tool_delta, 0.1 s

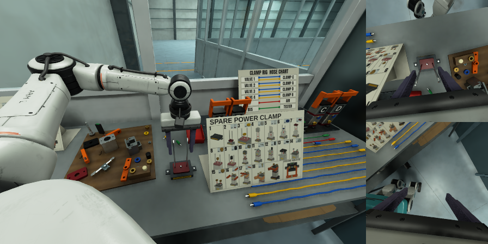R 363 213 -117, 0 100 0, 81 0 -59, 128. L -9 395 354, 0 100 0, -99 0 -14, 73. Base. Head 36 36. Camera 540, 0 59 81, 100 0 0

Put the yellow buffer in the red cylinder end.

R500500500 L500500443500500500500 B500500500 E500500
